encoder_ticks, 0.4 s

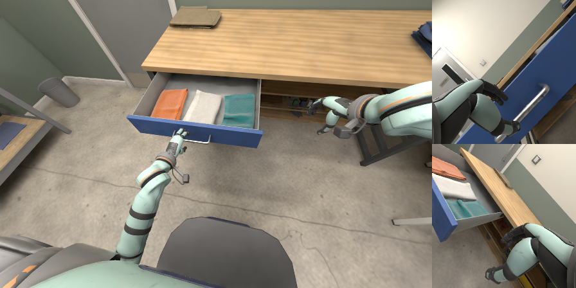R joints 90 86 -77 131 72 -62 82, 516 -204 878, 8 3 -100, 95 29 9, 53, tips 13 6 104, 18 72 105, 3 72 105. L joints -7 7 -7 134 4 -44 22, 457 213 747, 60 -1 -80, -80 3 -60, 42, tips 12 -12 104, 18 -67 106, 3 -67 105. Torso joints 142. Base. Head 12 46. Camera 204 15 1231, 47 14 -87, 19 -98 -5
3076,3027,1173,3535,2862,1337,2977,53,13,6,104,18,72,105,3,72,105,1965,2123,1964,3574,2099,1546,2300,42,12,-12,104,18,-67,106,3,-67,105,142,0,0,2048,2179,2569

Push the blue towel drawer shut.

3076,3027,1173,3534,2862,1338,2977,53,13,6,104,18,72,105,3,73,105,1963,2111,1960,3567,2071,1557,2310,43,12,-12,104,18,-67,106,3,-67,105,142,0,0,2048,2178,2569
